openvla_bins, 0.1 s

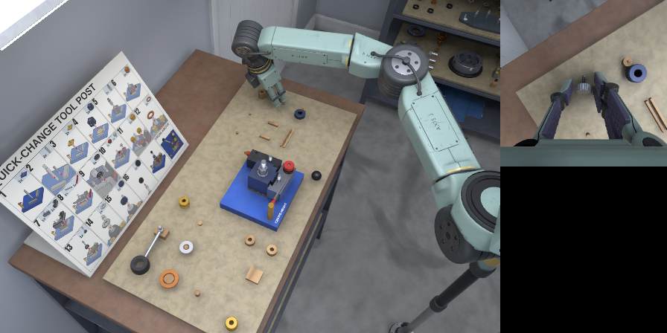R 71 -207 1236, 31 39 87, 54 68 -50, 35. Base. Camera 906, 1 -60 -80

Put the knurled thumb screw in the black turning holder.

128 128 128 128 128 128 41 128 128 128
